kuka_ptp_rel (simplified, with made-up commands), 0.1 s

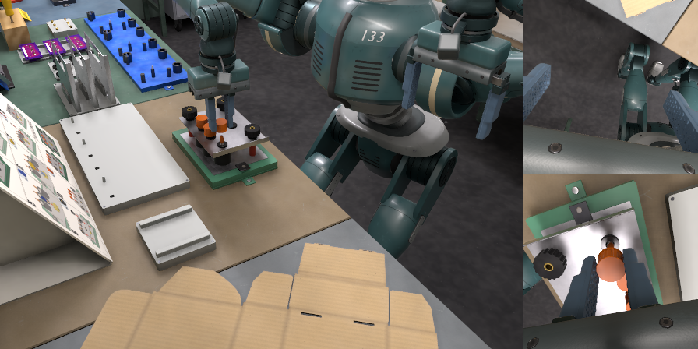R joints 119 34 -104 113 -67 83 4, 384 -101 121, 0 0 -100, 94 -34 0, 25. L joints 156 66 -115 111 -52 115 -133, 308 319 284, 0 0 -100, 0 -100 0, 110. Torso joints 254. Base. Camera 958 595 657, -57 -57 -60, -71 70 0

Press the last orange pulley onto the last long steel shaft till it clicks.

R: PTP_REL {A1 -0.47, A2 -0.02, A3 -0.31, A4 0.36, A5 -0.59, A6 -0.54, A7 0.29}
R: GRIP(0.0)
